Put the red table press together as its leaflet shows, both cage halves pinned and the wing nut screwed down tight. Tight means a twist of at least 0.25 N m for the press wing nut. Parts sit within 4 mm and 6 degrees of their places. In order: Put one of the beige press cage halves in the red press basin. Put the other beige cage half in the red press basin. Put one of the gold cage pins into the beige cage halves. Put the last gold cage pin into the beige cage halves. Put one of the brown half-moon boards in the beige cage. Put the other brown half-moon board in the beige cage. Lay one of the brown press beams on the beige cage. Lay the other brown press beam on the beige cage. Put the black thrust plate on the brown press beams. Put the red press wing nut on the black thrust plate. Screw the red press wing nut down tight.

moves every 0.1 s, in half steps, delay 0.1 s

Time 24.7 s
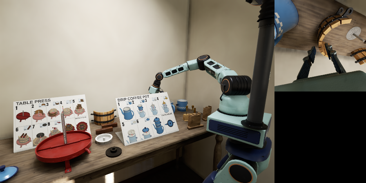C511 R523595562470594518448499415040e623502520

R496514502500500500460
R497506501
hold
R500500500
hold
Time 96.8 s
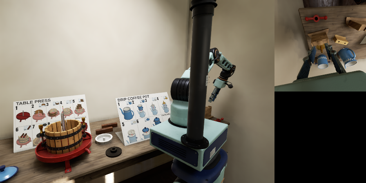C511 R654578542477593528423500437040e605494466

R487550518502502501500
R488548516
R490536513
R493524508501500498500
R497514505
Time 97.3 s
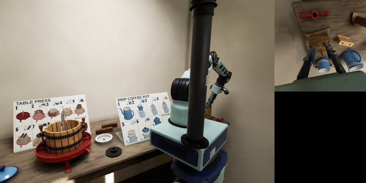C511 R650591546477593529422501438040e604499469

R499506502
hold
R500502500500500500460
hold
hold
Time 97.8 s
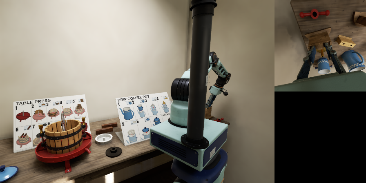C511 R650592546478593530422501438035e604499469

hold
hold
R500494500
R500478500
R501442503
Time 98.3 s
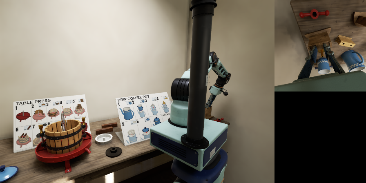C511 R650592546478593529422501438028e604499469

R502412501
R500418500
R498442499
R500472500
hold
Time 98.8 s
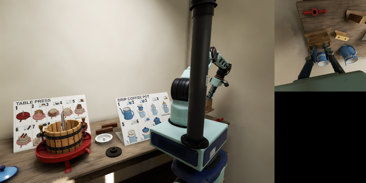C511 R650573547478593530422501438028e602492467

hold
hold
R479492492
R454484480500502500500
R417468467
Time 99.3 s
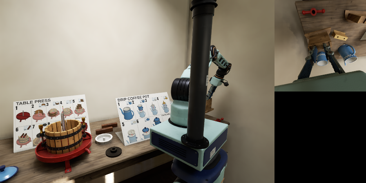C511 R647573546478593530422501438028e601490466

R387458456498502499500e412392464
R367452461497502501500e403400459
R362452474496502502500
R359454502496502502500
R355454528499502502500
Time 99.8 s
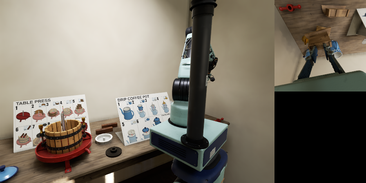C511 R615562537480593531420502441028e579464456

R355460540499502502500
R359468537499502502500
R359474530499504502500
R355476521
R346476513501502503500
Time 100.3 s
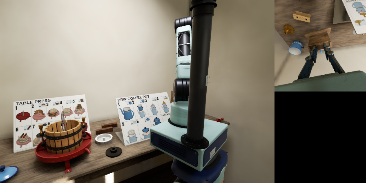C511 R575553547480593530418501443028e560455450

R340476512
R345480503
R350480495500502500500
R353478485
R352478475
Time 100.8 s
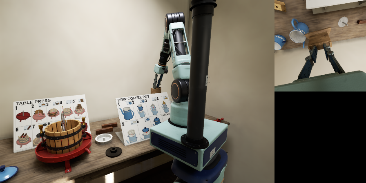C511 R533547547481593531417501445028e546452444

R351478465501502503500
R348478454
R355478447
R362478439499502502500
R361476429
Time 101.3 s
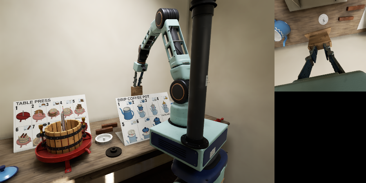C511 R492542536481593531416501446028e535450436

R363476421
R369478411500502500500
R382480405
R390480400501502503500
R389478393
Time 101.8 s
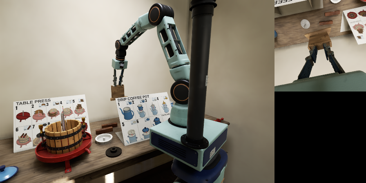C511 R456536512482593532415501448028e526449426

R388478387499502502500
R393478383
R401480376499502502500
R417480374
R426478370499502502500
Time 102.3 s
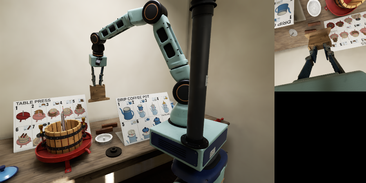C511 R428531480482593532414500450028e518450418

R432478367e469508458
R431480361500504500500e461514456
R429480360
R419490385499504502500
R411508415
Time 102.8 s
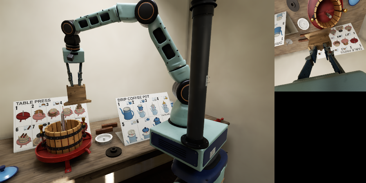C511 R408525443483593533412501452028e509453407

R425554451499502502500
R453596477
R481594493
R497572498
R502538501
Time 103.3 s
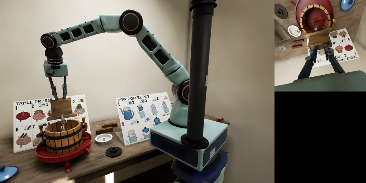C511 R394543433483593533411500454028e493463403

hold
hold
hold
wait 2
R500500500501500498500
hold
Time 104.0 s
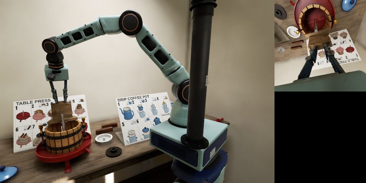C511 R394546433483593532411500454028e493464403

hold
hold
hold
R502498497
R504500493
R506500490
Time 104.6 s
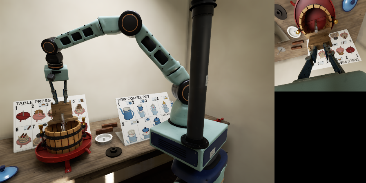C511 R395547432483593533411500454028e492464403

R506502490
R505502491
R502504492
R501506494
R501508498
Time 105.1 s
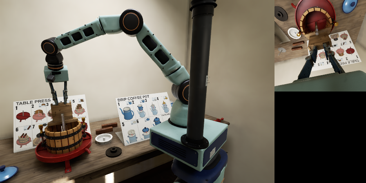C511 R396548430483593533411500454028e493463402

R500508500
R502510501
R501510498
R501510498
hold
